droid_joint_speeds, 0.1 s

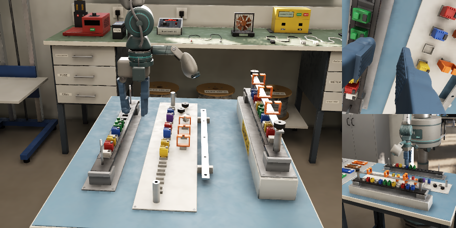R joints -17 63 97 0 20 97, 555 165 103, 0 0 -100, 98 18 0, 33. Torso joints 478. Base. Camera 875 -800 504, -22 90 -38, 97 24 1

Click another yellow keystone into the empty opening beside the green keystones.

[0.19, 0.30, -0.74, 0.01, 0.44, -0.20, 0.64, 0.000, 0.000, 0.000, 0.00]
